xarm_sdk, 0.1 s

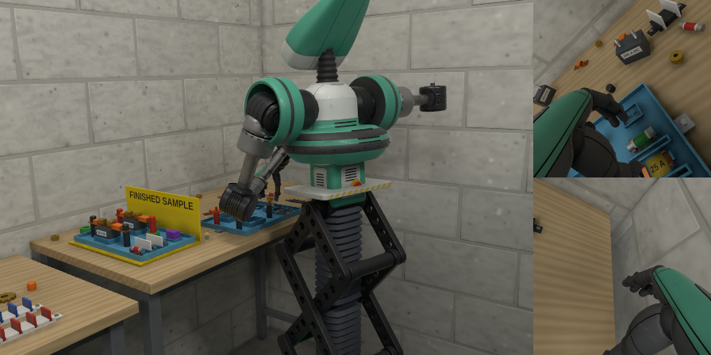R 421 -377 188, -1 0 -100, 98 -17 -1, 96, tips 15 -12 123, 21 106 124, 4 106 125, -13 107 122, -28 104 102. L 348 -12 63, 0 1 -100, -97 -23 0, 53, tips 15 -12 124, 23 -80 125, 6 -81 126, -9 -40 66, -21 -39 59. Base. Camera -1105 1038 502, 80 -57 -20, -59 -81 -3
right.set_servo_cartesian([420.9, -376.9, 188.4, -179.5, -0.1, 79.9])
right.set_gripper_position(850)
right.move_thumb(14.9, -12.0, 123.1)
right.move_index(21.1, 105.7, 124.2)
right.move_middle(3.9, 106.3, 125.3)
right.move_ring(-12.5, 106.7, 121.6)
right.move_little(-28.2, 104.4, 102.2)
left.set_servo_cartesian([348.1, -11.6, 62.5, -179.8, 0.5, -76.7])
left.set_gripper_position(473)
left.move_thumb(14.9, -12.4, 124.2)
left.move_index(23.5, -80.5, 124.9)
left.move_middle(6.3, -81.1, 125.5)
left.move_ring(-9.5, -40.1, 65.5)
left.move_little(-20.8, -39.4, 59.3)
base.move(0.0, 0.0, 0.0)

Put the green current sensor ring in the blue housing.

right.set_servo_cartesian([417.3, -372.6, 191.7, -179.8, 0.1, 79.9])
left.set_servo_cartesian([344.8, -7.7, 63.6, -179.6, 0.2, -76.7])
left.set_gripper_position(471)
left.move_thumb(15.0, -12.4, 124.2)
left.move_index(23.2, -80.4, 124.8)
left.move_middle(6.3, -81.2, 125.5)
left.move_little(-21.5, -39.5, 58.9)
base.move(-19.7, 31.6, -4.9)
